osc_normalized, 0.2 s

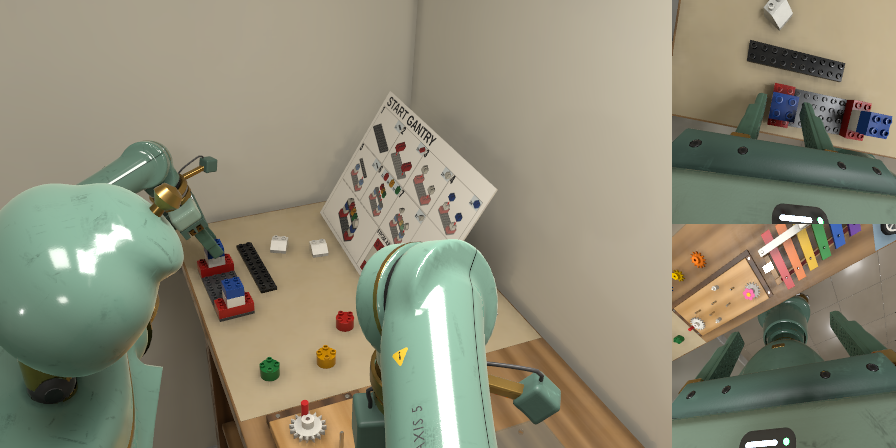R 403 -83 319, 0 0 -100, 0 -100 0, 110. L 195 678 68, 44 13 -89, 28 -96 0, 43. Base. Camera 304 -441 821, 9 84 -54, 99 -10 1

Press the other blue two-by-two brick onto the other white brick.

[0.000, 0.000, 0.000, 0.000, 0.000, 0.000, -1.00, 0.000, 0.000, 0.000, 0.000, 0.000, 0.000, 0.21, 0.000, 0.000, 0.000]
